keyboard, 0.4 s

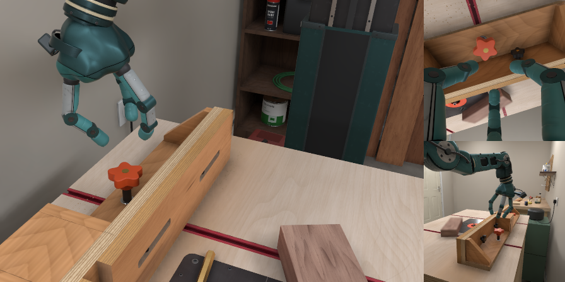R -109 302 542, 27 96 8, 86 -27 43, 53, tips 0 -35 153, 30 17 153, -30 17 153. Camera 1356, 2 51 86, 100 -4 0

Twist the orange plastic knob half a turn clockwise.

> f31
